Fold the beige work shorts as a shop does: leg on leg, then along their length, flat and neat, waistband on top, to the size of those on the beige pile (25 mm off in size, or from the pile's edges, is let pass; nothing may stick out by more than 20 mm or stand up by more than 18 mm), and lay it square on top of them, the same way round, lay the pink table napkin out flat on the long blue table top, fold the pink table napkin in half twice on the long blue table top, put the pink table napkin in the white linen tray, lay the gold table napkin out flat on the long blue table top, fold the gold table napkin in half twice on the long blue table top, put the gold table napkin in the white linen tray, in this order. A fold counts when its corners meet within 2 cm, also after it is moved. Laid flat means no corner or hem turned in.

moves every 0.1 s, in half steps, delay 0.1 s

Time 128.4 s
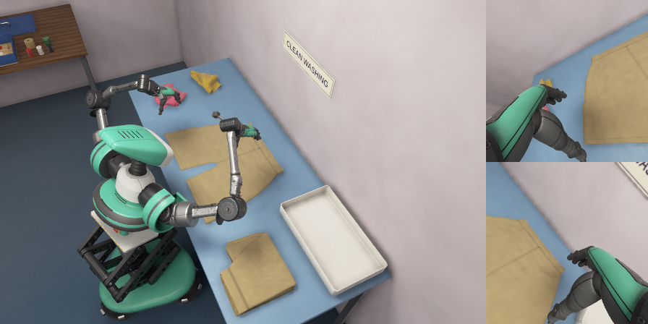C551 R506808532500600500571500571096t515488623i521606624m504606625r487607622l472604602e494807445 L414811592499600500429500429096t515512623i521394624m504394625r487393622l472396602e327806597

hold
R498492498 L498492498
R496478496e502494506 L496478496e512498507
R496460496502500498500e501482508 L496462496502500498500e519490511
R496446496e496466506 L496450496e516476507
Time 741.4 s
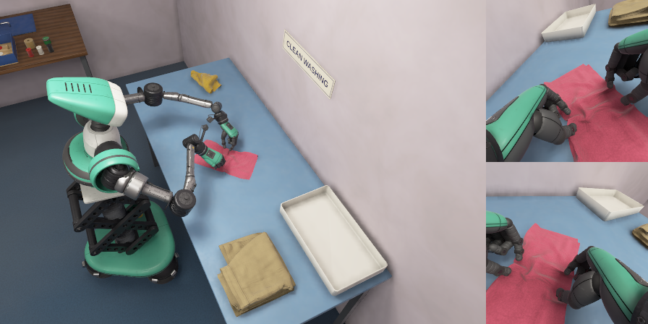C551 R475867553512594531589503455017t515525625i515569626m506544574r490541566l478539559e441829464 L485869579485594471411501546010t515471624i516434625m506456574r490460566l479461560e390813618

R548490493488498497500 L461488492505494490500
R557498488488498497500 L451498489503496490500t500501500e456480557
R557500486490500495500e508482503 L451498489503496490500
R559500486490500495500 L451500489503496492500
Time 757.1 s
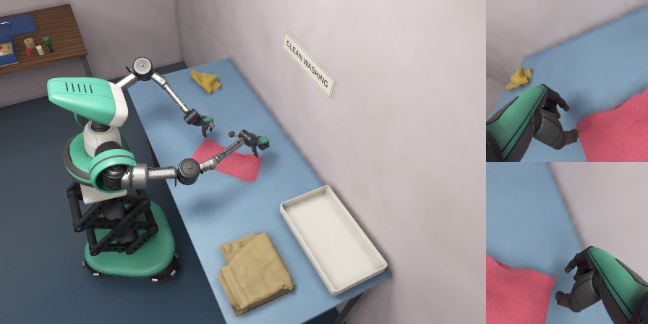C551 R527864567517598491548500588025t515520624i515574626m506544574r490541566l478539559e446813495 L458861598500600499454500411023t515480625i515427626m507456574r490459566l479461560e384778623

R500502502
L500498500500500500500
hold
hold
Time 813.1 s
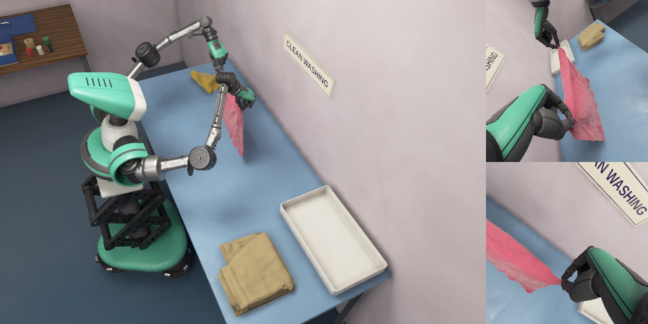C551 R504780558493600496589508544000t513543622i517554624m507545563r490543556l478542551e464781485 L472780628500600500443500582000t516458623i516445624m506455563r490457556l478458551e388769639

hold
hold
hold
hold
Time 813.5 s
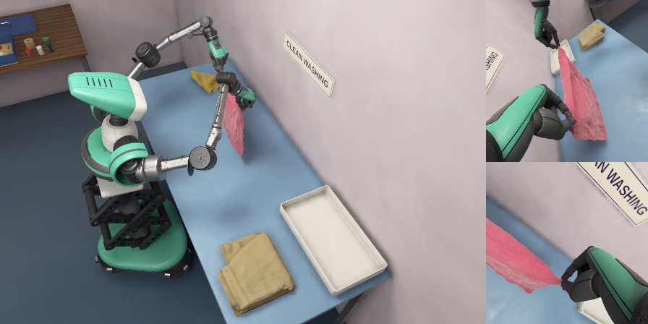C551 R504780558492600496589509544000t513543622i517554624m507545563r490543556l478542551e464781486 L472780629500600500443500582000t516458623i516445624m506455563r490457556l478458551e388769639

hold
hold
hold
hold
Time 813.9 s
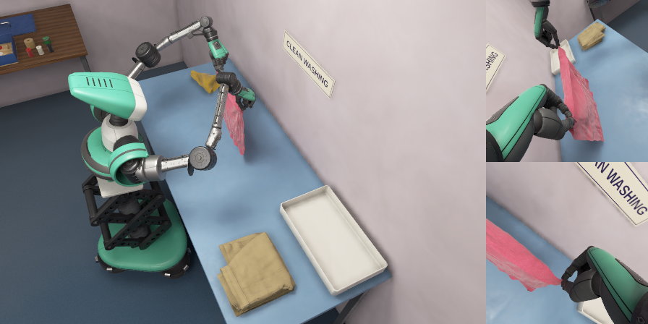C551 R504780558492600496589509544000t513543622i517554624m507545563r490543556l478542551e464781485 L472780629500600500443500582000t516458623i516445624m506455563r490457556l478458551e388769639

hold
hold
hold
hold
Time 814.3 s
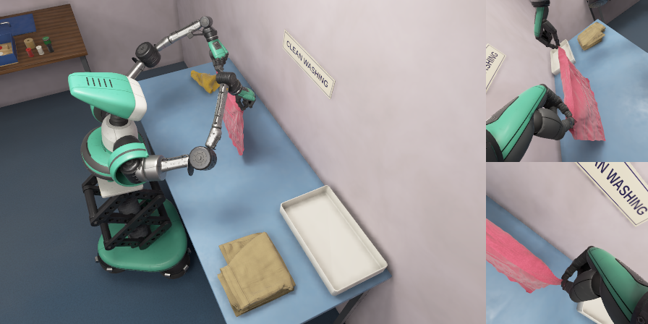C551 R504780558492600496589509544000t513543622i517554624m507545563r490543556l478542551e464781485 L472780629500600500443500582000t516458623i516445624m506455563r490457556l478458551e388769639

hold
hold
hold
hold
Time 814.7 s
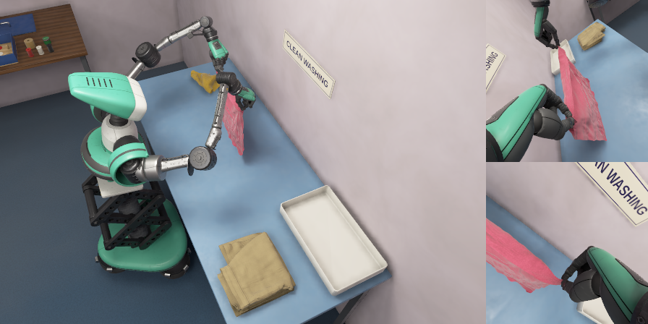C551 R504780558492600496589509544000t513543622i517554624m507545563r490543556l478542551e464781485 L472780629500600500443500582000t516458623i516445624m506455563r490457556l478458551e388769639

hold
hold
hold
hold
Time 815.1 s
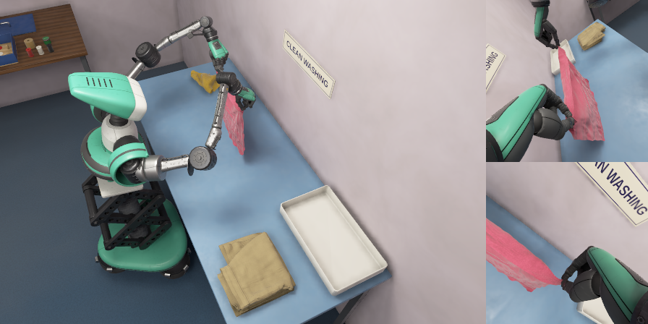C551 R504780558492600496589509544000t513543622i517554624m507545563r490543556l478542551e464781485 L472780629500600500443500582000t516458623i516445624m506455563r490457556l478458551e388769639

R492500497 L494500496
R457498485e496488462 L460498477
R418498471e490480437 L425498455
R408496468e484470433 L415496449
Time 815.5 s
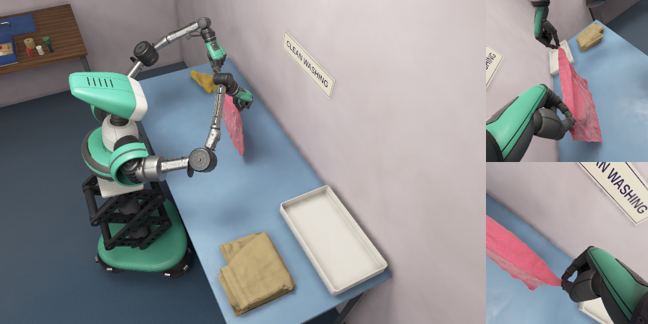C551 R501781557492600496589509544000t513543622i517554624m507545563r490543556l478542551e464780483 L469781627500600500443500582000t516458623i516445624m506455563r490457556l478458551e384769642

R472498494e491478479 L477496483
R552498527e498482528 L556498522
R589506542 L591506540
R531506512 L529508512
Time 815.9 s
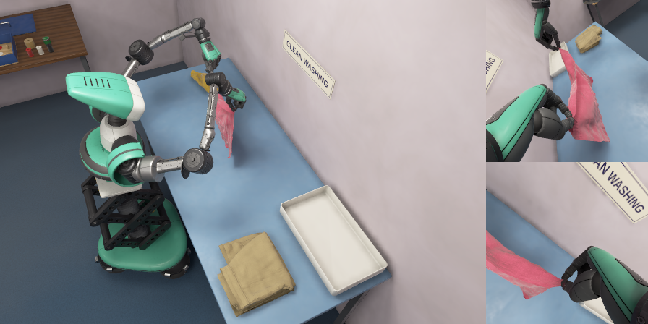C551 R497780557493600496589508544000t513543622i517554624m507545563r490543556l478542551e462776477 L466779624500600500443500582000t516458623i516445624m506455563r490457556l478458551e380769645

R446502473 L444500474
R391490451e492504438 L391490451e405508554
R382490447e484490433 L382490447
R394498449e476478433 L393498451
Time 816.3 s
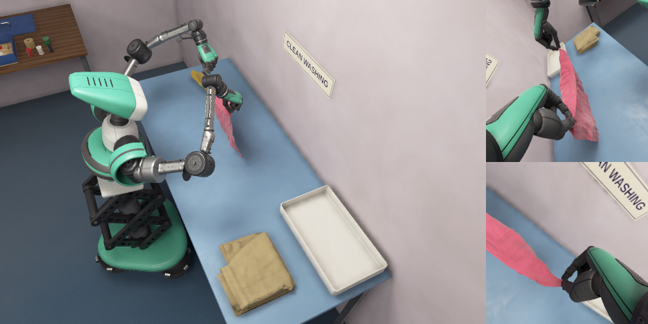C551 R487780552493600496589508544000t513543622i517554624m507545563r490543556l478542551e462776474 L456780619500600500443500582000t516458623i516445624m506455563r490457556l478458551e375770648

R448502473e479476457 L448502473
R527502512e496486506 L527502510
R585502541e509494540 L587502540
R605504549 L608504551
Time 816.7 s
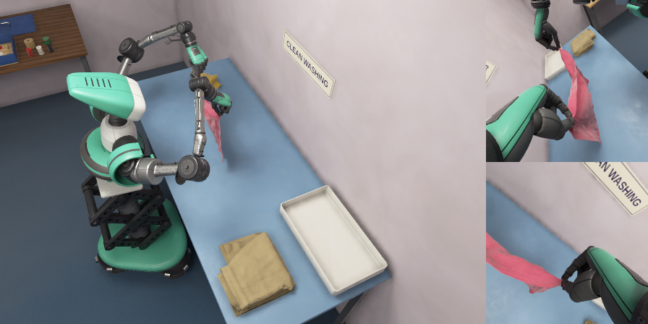C551 R479780549493600496589508544000t513543622i517554624m507545563r490543556l478542551e458772466 L448780616501600500443500582000t516458623i516445624m506455563r490457556l478458551e366771652

R605500549 L605502549
R587498540 L587498538
R516498507 L516498507
R442498472 L440498472e440504538
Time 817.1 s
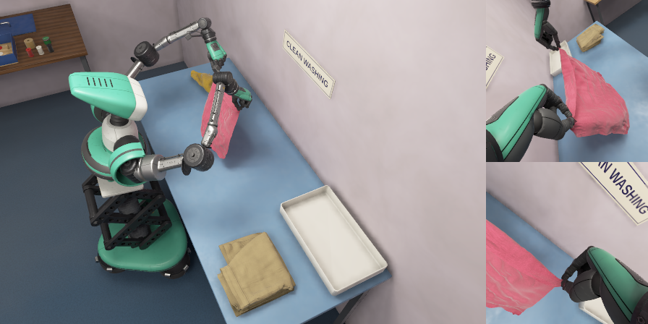C551 R501781559491600496589510544000t513543622i517554624m507545563r490543556l478542551e461772479 L471780626499600499443500582000t516458623i516445624m506455563r490457556l478458551e385769642

R399494452e490502435 L397494455e401504554
R391492451e486498439 L388494449
R395498451e484498445 L395496451
R446502473
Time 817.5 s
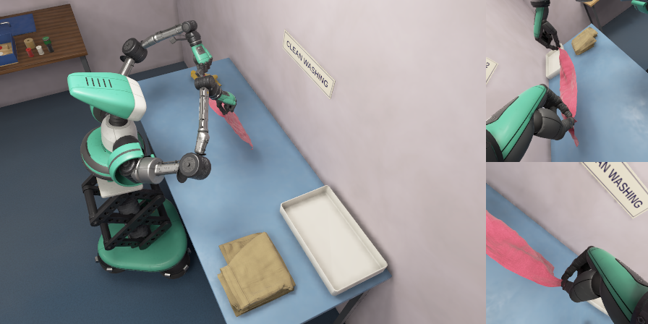C551 R481780550493600496589508544000t513543622i517554624m507545563r490543556l478542551e459772468 L450780617500600500443500582000t516458623i516445624m506455563r490457556l478458551e370770650

R525500510 L523500511
R585500541 L585500539
R608504551 L609504549
R607502549 L607502549t504470484i506530483
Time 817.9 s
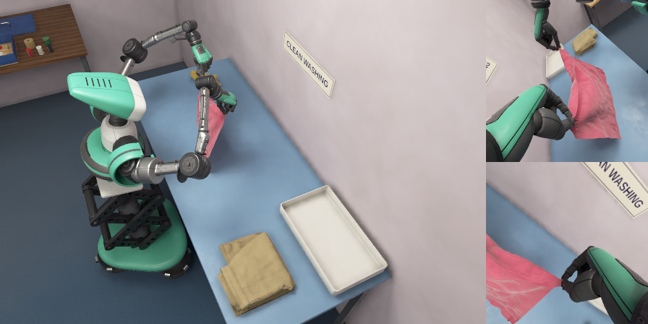C551 R484780551493600496589508544000t513543622i517554624m507545563r490543556l478542551e459772469 L453780618500600500443500582000t516458623i516445624m506455563r490457556l478458551e370771650

R587498540 L587500540
R514498507e499494508 L516498507e515494487
R442498474 L442496472e440500536
R407494456 L403494458e411506552
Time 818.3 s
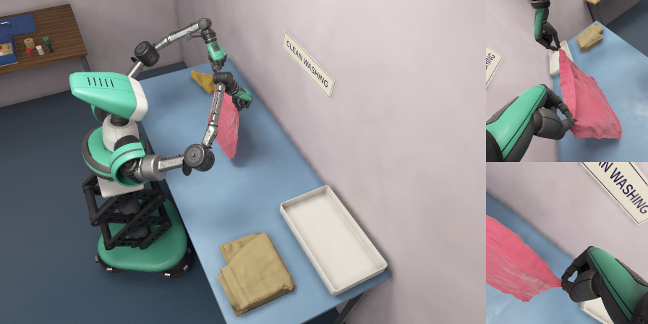C551 R499781558492600496589510544000t513543622i517554624m507545563r490543556l478542551e461772479 L468781625499600499443500582000t516458623i517445624m506455563r490457556l478458551e385769642

R432494468 L430494470
R481500491 L481500491
R541502515 L539502519
R576504527 L571504540
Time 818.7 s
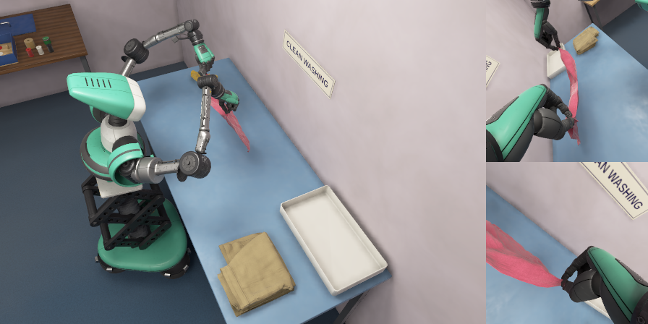C551 R488780553493600496589508544000t513543622i517554624m507545563r490543556l478542551e459772470 L457780620501600500443500582000t516458623i517445624m506455563r490457556l478458551e373770649

R582502529 L575502543
R568498524 L560498536
R537496514 L533498522
hold
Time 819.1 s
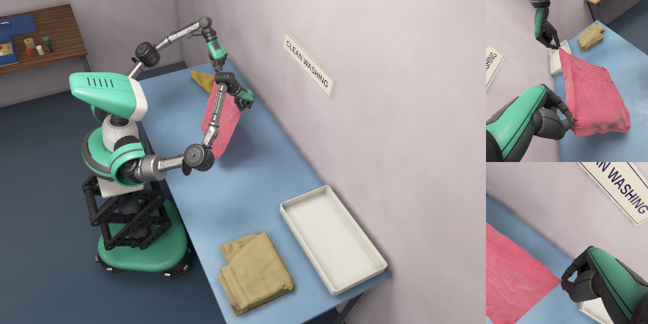C551 R503781558492600496589509544000t513543622i517554624m507545563r490543556l478542551e461772479 L471780628500600499443500582000t516458623i517445624m506455563r490457556l478458551e386770641

hold
hold
hold
hold
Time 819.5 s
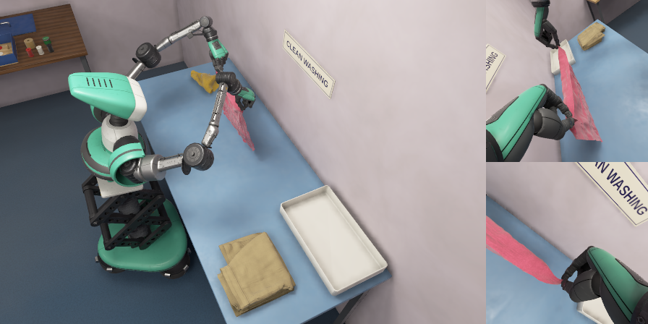C551 R504780558492600496589509544000t513543622i517554624m507545563r490543556l478542551e461772480 L472780629500600500443500582000t516458623i517445624m506455563r490457556l478458551e388769639

hold
hold
hold
hold
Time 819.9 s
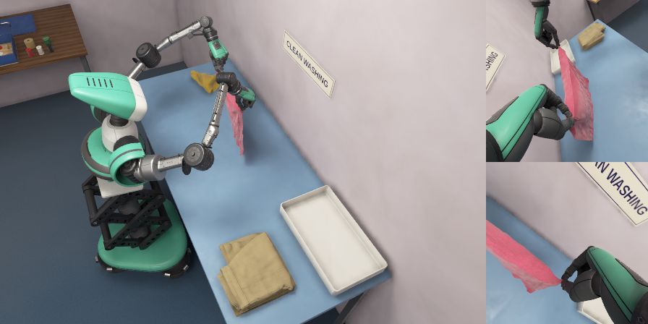C551 R504780558492600496589509544000t513543622i517554624m507545563r490543556l478542551e461772480 L472780629500600500443500582000t516458623i517445624m506455563r490457556l478458551e388769639

hold
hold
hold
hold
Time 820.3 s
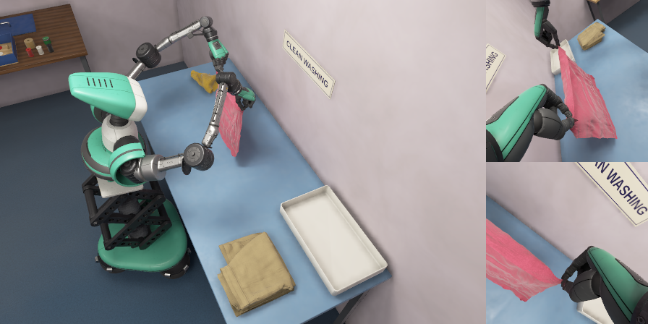C551 R504780558492600496589509544000t513543622i517554624m507545563r490543556l478542551e461772480 L472780629500600500443500582000t516458623i517445624m506455563r490457556l478458551e388769639

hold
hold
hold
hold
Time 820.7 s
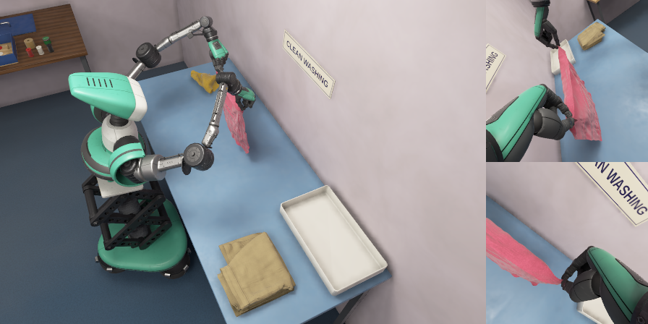C551 R504780558492600496589509544000t513543622i517554624m507545563r490543556l478542551e461772480 L472780629500600500443500582000t516458623i517445624m506455563r490457556l478458551e388769639

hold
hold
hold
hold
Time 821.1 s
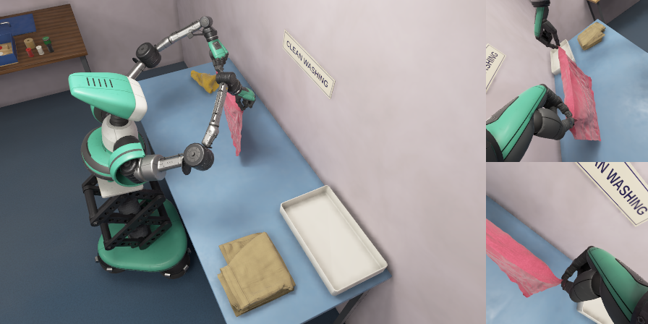C551 R504780558492600496589509544000t513543622i517554624m507545563r490543556l478542551e461772480 L472780629500600500443500582000t516458623i517445624m506455563r490457556l478458551e388769639

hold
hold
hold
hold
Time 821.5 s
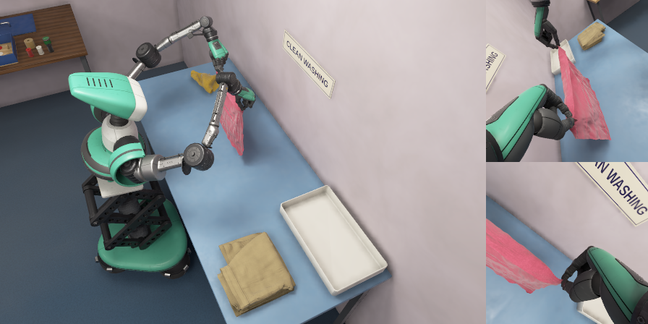C551 R504780558492600496589509544000t513543622i517554624m507545563r490543556l478542551e461772480 L472780629500600500443500582000t516458623i517445624m506455563r490457556l478458551e388769639

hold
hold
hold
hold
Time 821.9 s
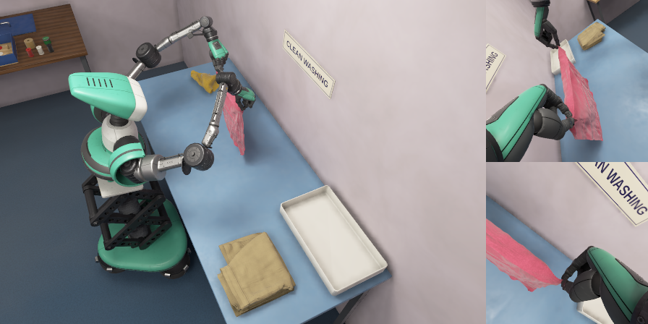C551 R504780558492600496589509544000t513543622i517554624m507545563r490543556l478542551e461772480 L472780629500600500443500582000t516458623i517445624m506455563r490457556l478458551e388769639

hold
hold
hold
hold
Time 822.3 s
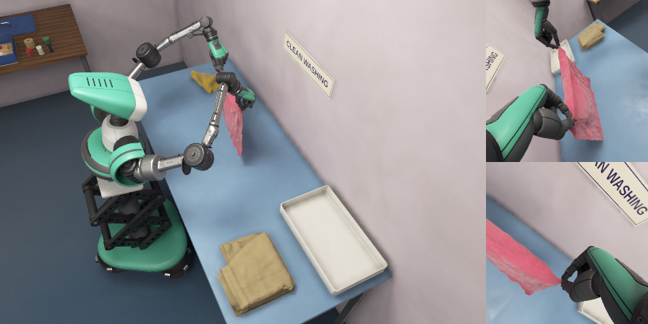C551 R504780558492600496589509544000t513543622i517554624m507545563r490543556l478542551e461772480 L472780629500600500443500582000t516458623i517445624m506455563r490457556l478458551e388769639

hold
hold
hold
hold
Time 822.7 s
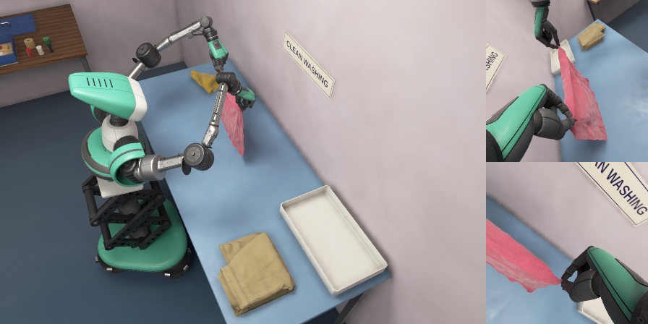C551 R504780558492600496589509544000t513543622i517554624m507545563r490543556l478542551e461772480 L472780629500600500443500582000t516458623i517445624m506455563r490457556l478458551e388769639

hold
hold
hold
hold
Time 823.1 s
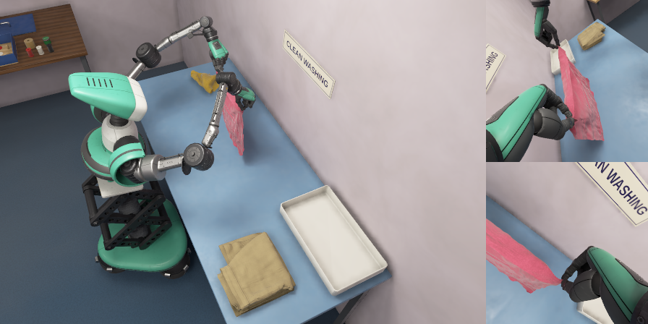C551 R504780558492600496589509544000t513543622i517554624m507545563r490543556l478542551e461772480 L472780629500600500443500582000t516458623i517445624m506455563r490457556l478458551e388769639

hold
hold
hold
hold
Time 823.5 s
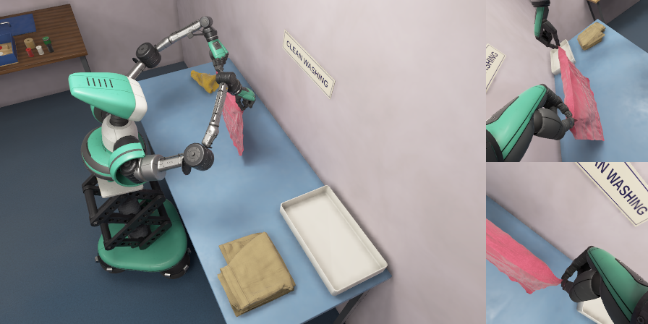C551 R504780558492600496589509544000t513543622i517554624m507545563r490543556l478542551e461772480 L472780629500600500443500582000t516458623i517445624m506455563r490457556l478458551e388769639

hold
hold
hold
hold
R508500503 L506500502
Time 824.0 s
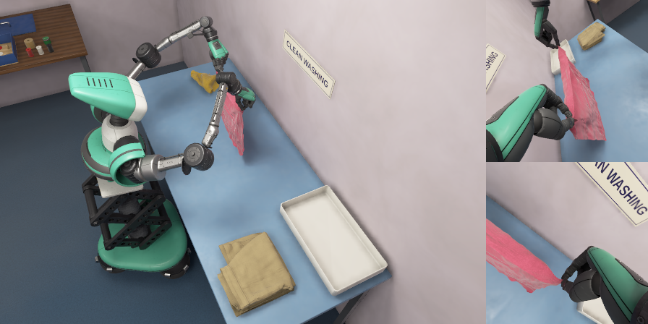C551 R504780558492600496589509544000t513543622i517554624m507545563r490543556l478542551e461772480 L472780629500600500443500582000t516458623i517445624m506455563r490457556l478458551e388769639

R516500507500498500500 L514502505
R525506510500496500500e501496516 L523508511
R527514512500494500500e501498512 L527516512
R512530507500494502500 L512528505
